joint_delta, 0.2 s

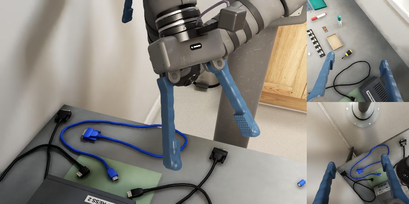R joints 110 1 -96 96 140 -99 87, 400 115 278, 0 0 -100, -59 80 0, 124. L joints 56 5 34 106 -12 -148 82, 404 619 326, -15 60 -79, 96 29 4, 124. Camera 561 919 664, -17 -76 -62, -98 22 0

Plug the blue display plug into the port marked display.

L400490411506576509676500
